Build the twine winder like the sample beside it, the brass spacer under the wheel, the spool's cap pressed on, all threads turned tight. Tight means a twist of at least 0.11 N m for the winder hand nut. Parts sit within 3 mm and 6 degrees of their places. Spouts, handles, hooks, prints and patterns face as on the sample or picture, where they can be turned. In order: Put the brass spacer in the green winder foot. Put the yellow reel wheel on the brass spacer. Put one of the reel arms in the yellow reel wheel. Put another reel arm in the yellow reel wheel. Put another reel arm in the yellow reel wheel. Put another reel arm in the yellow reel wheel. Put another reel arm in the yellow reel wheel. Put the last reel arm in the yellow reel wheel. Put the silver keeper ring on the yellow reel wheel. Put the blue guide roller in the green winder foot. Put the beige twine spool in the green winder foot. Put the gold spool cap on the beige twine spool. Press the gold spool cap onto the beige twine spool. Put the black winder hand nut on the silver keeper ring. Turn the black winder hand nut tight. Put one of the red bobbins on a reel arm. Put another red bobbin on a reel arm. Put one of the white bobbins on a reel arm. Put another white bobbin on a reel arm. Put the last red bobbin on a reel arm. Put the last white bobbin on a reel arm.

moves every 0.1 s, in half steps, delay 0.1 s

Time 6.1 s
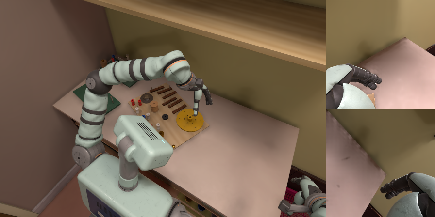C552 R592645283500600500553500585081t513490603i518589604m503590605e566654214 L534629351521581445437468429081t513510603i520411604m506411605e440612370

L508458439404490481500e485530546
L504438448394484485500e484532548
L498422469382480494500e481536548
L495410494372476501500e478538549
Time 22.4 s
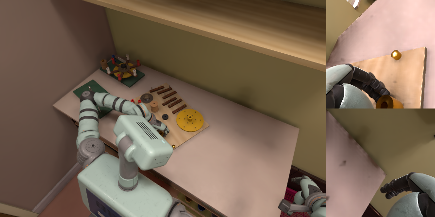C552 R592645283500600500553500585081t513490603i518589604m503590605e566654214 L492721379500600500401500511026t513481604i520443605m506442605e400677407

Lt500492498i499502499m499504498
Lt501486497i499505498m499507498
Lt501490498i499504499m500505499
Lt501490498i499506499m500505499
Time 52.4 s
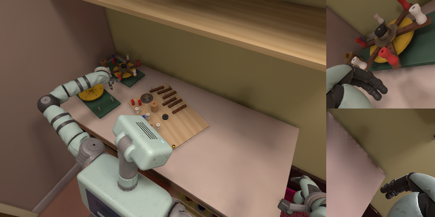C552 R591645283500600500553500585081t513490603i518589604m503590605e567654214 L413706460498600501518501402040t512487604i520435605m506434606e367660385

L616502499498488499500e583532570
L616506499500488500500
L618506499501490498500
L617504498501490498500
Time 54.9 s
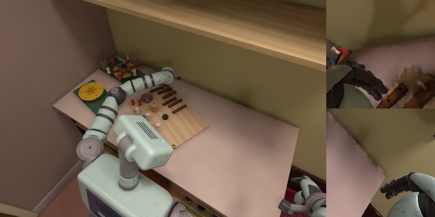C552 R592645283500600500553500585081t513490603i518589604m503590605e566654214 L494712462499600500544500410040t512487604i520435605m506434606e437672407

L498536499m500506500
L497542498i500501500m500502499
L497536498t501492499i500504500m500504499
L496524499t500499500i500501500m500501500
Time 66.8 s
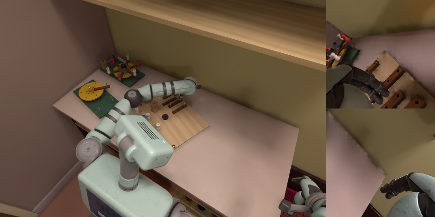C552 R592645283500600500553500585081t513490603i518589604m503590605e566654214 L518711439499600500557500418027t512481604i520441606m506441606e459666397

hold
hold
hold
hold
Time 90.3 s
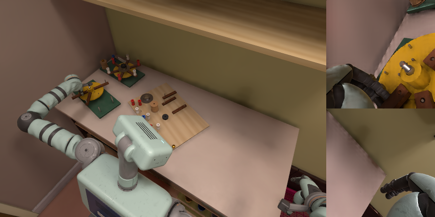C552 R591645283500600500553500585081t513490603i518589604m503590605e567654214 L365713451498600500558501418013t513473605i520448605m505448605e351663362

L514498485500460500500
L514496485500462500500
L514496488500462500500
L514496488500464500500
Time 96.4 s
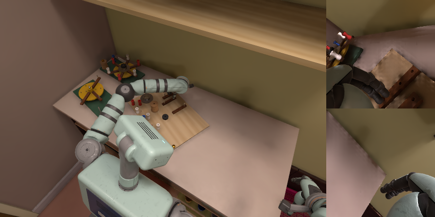C552 R592645283500600500553500585081t513490603i518589604m503590605e566654214 L509712443500600500556500417027t512480605i520442605m506441605e451659400

hold
L496496499
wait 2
L499484502
L504470505
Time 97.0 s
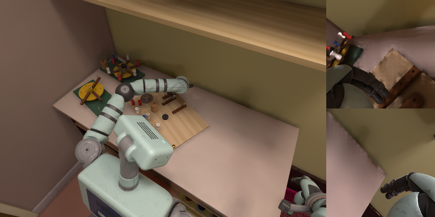C552 R592645283500600500553500585081t513490603i518589604m503590605e566654214 L508712443500600500556500417027t512480605i520442605m506441605e450659400

L507456508
L507446510
L506454509
L504468505
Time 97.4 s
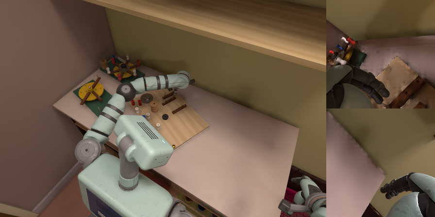C552 R592645283500600500553500585081t513490603i518589604m503590605e566654214 L510704445500600500556500417027t512480605i520442605m506441605e453656398

L500484503
L497494500
hold
hold
L497510498
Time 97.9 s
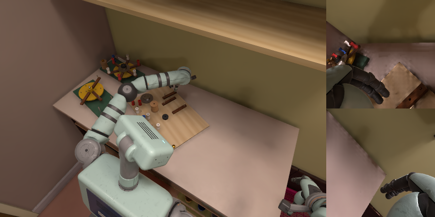C552 R592645283500600500553500585081t513490603i518589604m503590605e567654214 L511700447500600500556500417027t512480605i520442605m506441605e455655397

L495524496
L492536497
L491546496501498498500
L491550496
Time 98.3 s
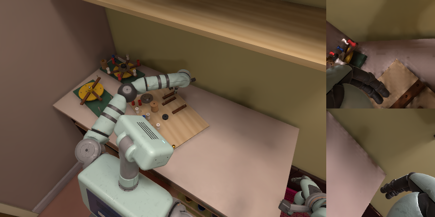C552 R592645283500600500553500585081t513490603i518589604m503590605e566654214 L511705446500600500556500417027t512480605i520442605m506441605e454657398

L492550497
L494550495
L495544496
L497534498
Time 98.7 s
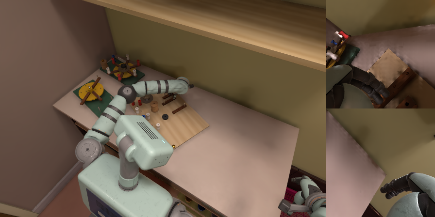C552 R592645283500600500553500585081t513490603i518589604m503590605e566654214 L509717446500600501557500418027t512480605i520442605m506441605e452663400

L496522499
L496510499
hold
hold
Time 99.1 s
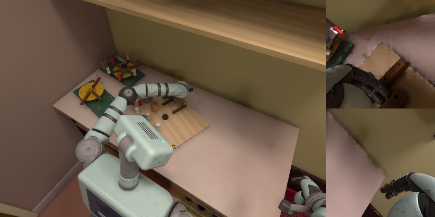C552 R592645283500600500553500585081t513490603i518589604m503590605e566654214 L509723445500600501557500418027t512481605i520442605m506441605e452666401

Lt501500499
Lt501494499i500503500m500503500
Lt500493500i500505500m500505500
Lt500495500m500505500
Lt500496500i500505500m500505500
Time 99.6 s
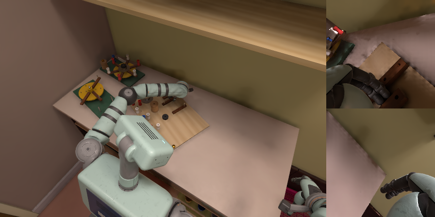C552 R592645283500600500553500585081t513490603i518589604m503590605e567654214 L509723446500600501557500418020t513477604i520444605m506444605e453666401

Lt500495500i500505500m500505500
Lt500501500i500505500m500505500
Lt500497499i500501499m500501499
Lt501491497i499502498m500502498
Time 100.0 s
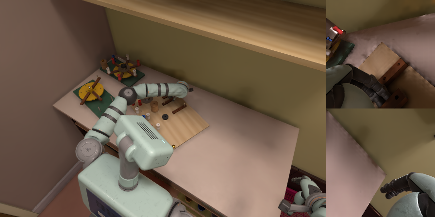C552 R592645283500600500553500585081t513490603i518589604m503590605e567654214 L509723446500600501557500418014t513475605i520448606m506448606e453666401

Lt501485495i499503498m499504497
Li499504499
Lt501488497i499506499
Lt501489497m500506498
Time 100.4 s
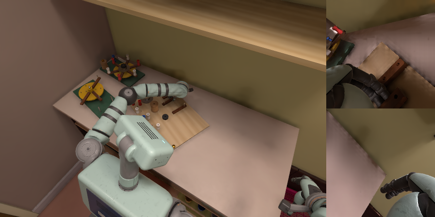C552 R592645283500600500553500585081t513490603i518589604m503590605e567654214 L509723446500600500557500418013t513473604i520447605m505448605e452666401

hold
Li499506498
hold
hold
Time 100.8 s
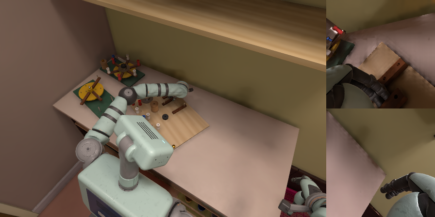C552 R592645283500600500553500585081t513490603i518589604m503590605e566654214 L509723446500600501557500418013t513473604i520448605m505448605e452666401

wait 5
L497496498
L497490498
L497478500
L496464499
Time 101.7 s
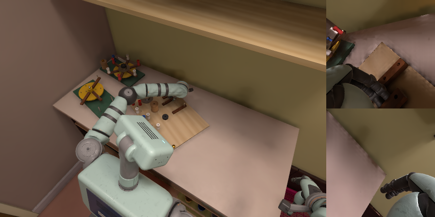C552 R592645283500600500553500585081t513490603i518589604m503590605e566654214 L509723445500600501557500418013t513473604i520448605m505448605e452665401

L488444499
L476432499
L449438502500502500500
L421450506500504500500
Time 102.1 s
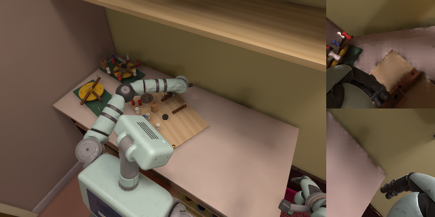C552 R592645283499600500553500585081t513490603i518589604m503590605e566654214 L507712446500600501557500418013t513473604i520448605m505448605e449659401

L398468509499506502500
L387484510499508502500
L383490510500508500500
L383490510499508502500
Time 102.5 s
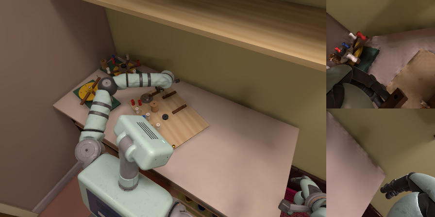C552 R592645283499600500553500585081t513490603i518589604m503590605e566654214 L487705447500600501553501415013t513473604i520448605m505448605e427652405

L383490510499508502500
L383490510499506502500
L383490510497506500500
L383490510497508500500
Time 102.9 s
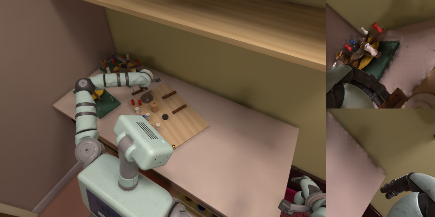C552 R592645283499600500553500585081t513490603i518589604m503590605e567654214 L461703449500600501548501412013t513473604i520448605m505448605e401652402

L383492510500508500500
L383490510500506500500
L386490509499506502500
L386490509500508503500
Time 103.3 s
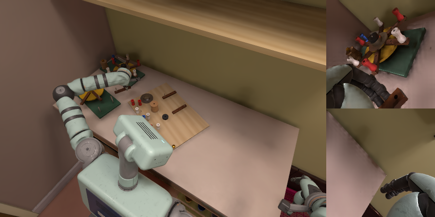C552 R591645283500600500553500585081t513490603i518589604m503590605e567654214 L438702451501600501543500410013t513473604i520448605m505448605e378654393

L386488509500508500500
L384490508500506500500
L384490508502506501500
L387490508499508502500
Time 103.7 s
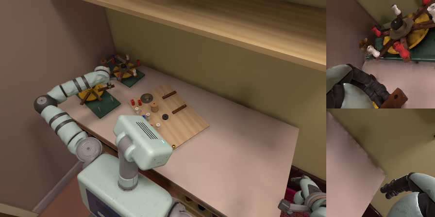C552 R591645283500600500553500585081t513490603i518589604m503590605e567654214 L409700453501600501537500407013t513473604i520448605m505448605e363656379

L386488509499508502500
L387490510502508501500
L388494509502508501500e476510462
L394502508500506500500
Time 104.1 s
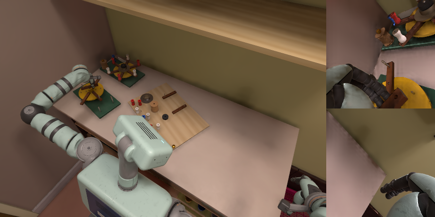C552 R591645283500600500553500585081t513490603i518589604m503590605e567654214 L384698455500600501532500405013t513473604i520448605m505448605e355656367

L418524506500506500500
L445544504
L472542501
L491530498
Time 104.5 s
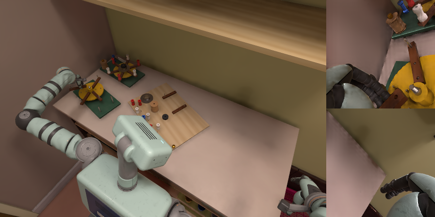C552 R591645283500600500553500585081t513490603i518589604m503590605e567654214 L366703456500600500527500404013t513473604i520448605m505448605e352658362

L500514497
hold
hold
hold
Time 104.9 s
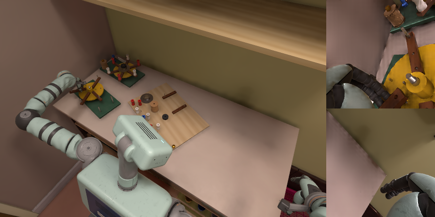C552 R591645283500600500553500585081t513490603i518589604m503590605e567654214 L364708456500600500528500404013t513473604i520448605m505448605e352658362

hold
L502496497
hold
L502496497
hold
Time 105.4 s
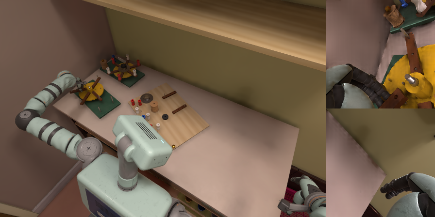C552 R591645283500600500553500585081t513490603i518589604m503590605e567654214 L365708456500600501528501404013t513473604i520448605m505448605e352658362

hold
L498504499500504500500
L498512496502506501500
L498512496
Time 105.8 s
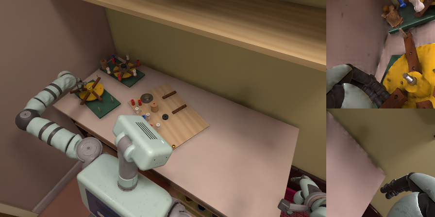C552 R591645283500600500553500585081t513490603i518589604m503590605e567654214 L365709456500600501526501403013t513473604i520448605m505448605e352658362

L498510499
L501510498
L500508497
L500504497
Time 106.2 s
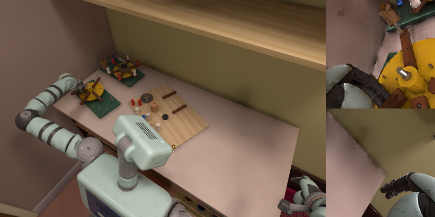C552 R591645283500600500553500585081t513490603i518589604m503590605e567654214 L365712456500600501525501403013t513473604i520448605m505448605e352658361

Lt500489497
hold
hold
hold
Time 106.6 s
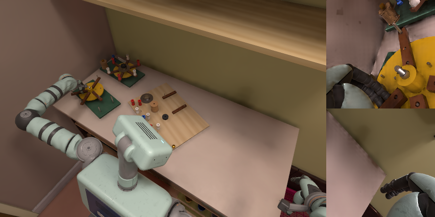C552 R591645283500600500553500585081t513490603i518589604m503590605e567654214 L365713456500600501525501403013t512473604i520448605m505448605e352658361

Lt500491497i500504498m500504498
Lt500497499i500502499m500502499
Lt500501500i500499500m500499500
Lt500501500m500499500
Lt500502500i500498500m500498500
Lt500502500i500497500m500498500
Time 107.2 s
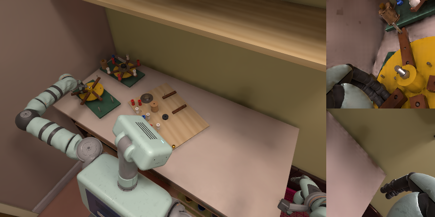C552 R591645283500600500553500585081t513490603i518589604m503590605e567654214 L365713456500600501525501403016t512475604i520447605m506447605e352658361

Lt500505500i500495500m500495500
hold
hold
hold
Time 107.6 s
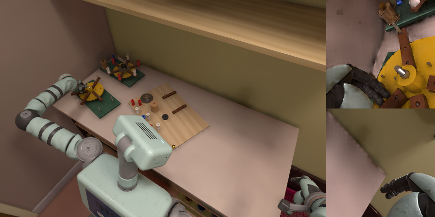C552 R591645283500600500553500585081t513490603i518589604m503590605e567654214 L365713456500600501525501403024t512479604i520442605m506443605e352658361

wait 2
L498496499
L500482500
L504466498e498506499
L518448496501498498500
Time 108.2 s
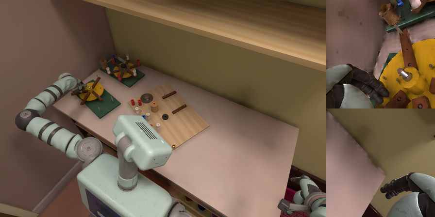C552 R591645283500600500553500585081t513490603i518589604m503590605e567654214 L365710456500600501525501403026t512480604i520441605m506441605e352658361

L536440495
L566452495500496500500
L595472494499494502500
L609488492500492500500
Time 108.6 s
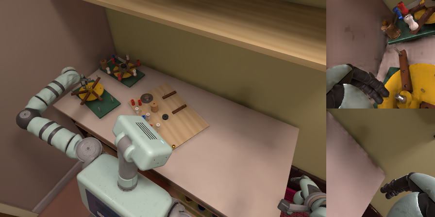C552 R591645283500600500553500585081t513490603i518589604m503590605e567654214 L376700456500600501528501404026t512480604i520441605m506441605e353658363

L613496490498492499500
L612496491498494499500
L612496491500494500500
L613498490500492500500
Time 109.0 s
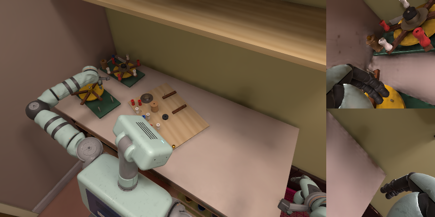C552 R591645283500600500553500585081t513490603i518589604m503590605e567654214 L402700454499600501533501406026t512480604i520441605m506441605e359656373

L613498490500492497500
L614496488501494498500e566492562
L612496484500494500500
L611496478500492500500
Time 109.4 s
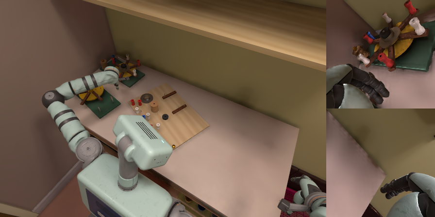C552 R591645283500600500553500585081t513490603i518589604m503590605e567654214 L427700452499600501538501408026t512480604i520441605m506441605e371655387

L611498476498492499500
L610498473500492497500
L608498469501494498500
L608496466500494500500
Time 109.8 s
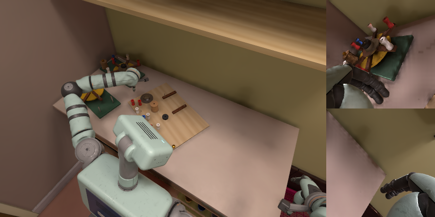C552 R592645283500600500553500585081t513490603i518589604m503590605e567654214 L453700447500600501544501410026t512480604i520441605m506441605e389653399

L606496462498492499500
L604498458498492499500
L602498457501494498500
L602496457501494498500
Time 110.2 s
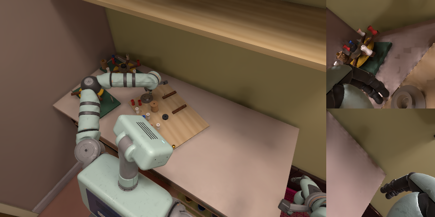C552 R592645283500600500553500585081t513490603i518589604m503590605e567654214 L477700439499600500549500413026t512480604i520441605m506441605e412649404

L602496457498494499500
L602498457498494499500
L602500457501494498500
L596508459501494498500
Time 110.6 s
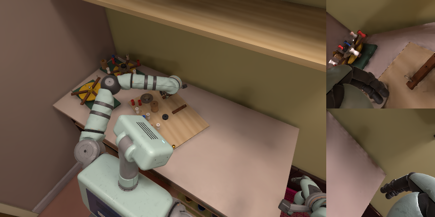C552 R592645283500600500553500585081t513490603i518589604m503590605e566654214 L501700430499600500553500415026t512480604i520441605m506441605e437646401

L585522464501494498500
L559544474501496498500
L531558486
L509550494
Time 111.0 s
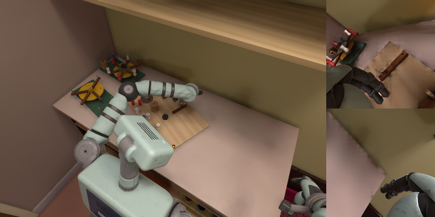C552 R592646283500600500553500585081t513490603i518589604m503590605e566654214 L518708423499600500557501418026t512480604i520441605m506441605e457650394

L498534499
L496516499
hold
hold
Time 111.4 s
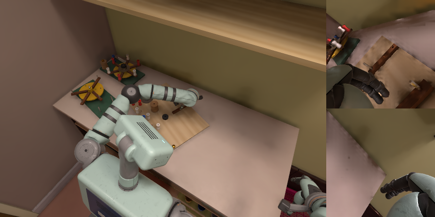C552 R592645283500600500553500585081t513490603i518589604m503590605e566654214 L519714423500600500556500417026t512480604i520441605m506441605e459655394

hold
L497498500
hold
L497500500
L497510500498498499500
